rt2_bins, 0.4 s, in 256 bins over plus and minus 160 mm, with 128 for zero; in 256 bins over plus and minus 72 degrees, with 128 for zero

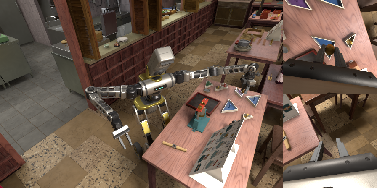R 393 -402 114, 76 13 -64, 17 -99 0, 38. L 393 612 183, 0 0 -100, 95 -32 0, 27. Base. Camera 1043 -550 1009, -74 31 -60, 42 90 -6

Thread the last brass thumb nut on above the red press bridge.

0 128 128 128 128 128 128 167 137 64 140 128 128 135 252 128 128 128
